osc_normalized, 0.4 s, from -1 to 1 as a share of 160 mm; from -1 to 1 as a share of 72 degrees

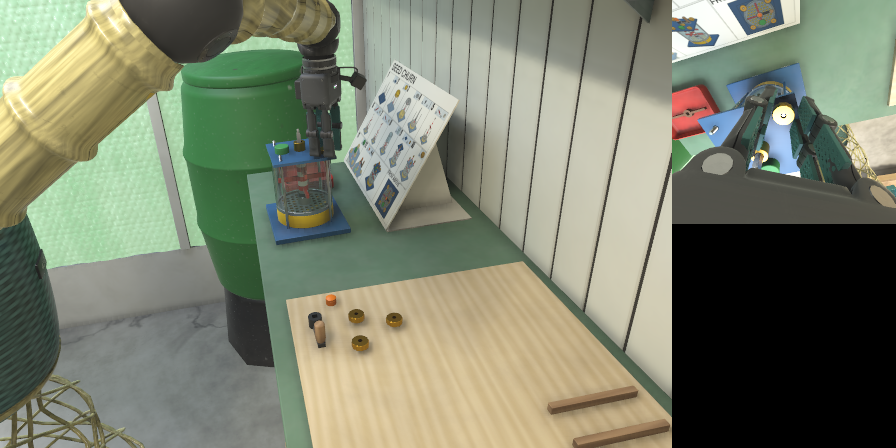R 743 80 190, 0 1 -100, -63 -78 -1, 29. Base. Camera 445 -900 555, 26 84 -47, 94 -33 -6

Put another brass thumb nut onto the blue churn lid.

[-0.003, 0.001, 0.036, 0.000, 0.000, 0.000, 0.37, 0.000, 0.000, 0.000]
